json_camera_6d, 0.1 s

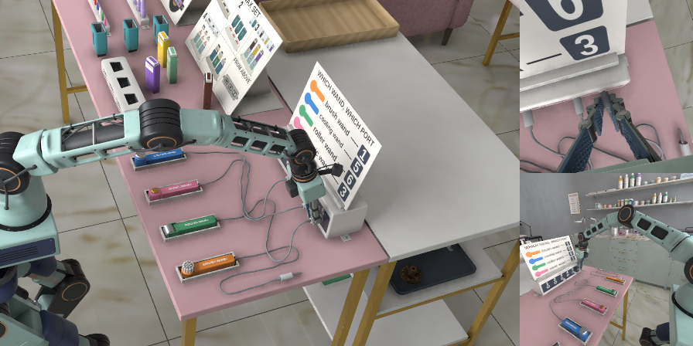R 143 111 1937, 18 61 77, 39 67 -63, 14. Base. Camera 1465, 11 -71 -69
{"arm": {"position": [0.143, 0.111, 1.937], "rotation": [0.904, -0.411, 0.116, 0.387, 0.675, -0.629], "gripper": 0.014}, "base": [0.000, 0.000, 0.000]}

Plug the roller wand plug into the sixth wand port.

{"arm": {"position": [0.154, 0.109, 1.941], "rotation": [0.898, -0.431, 0.091, 0.387, 0.671, -0.632], "gripper": 0.000}, "base": [0.000, 0.000, 0.000]}
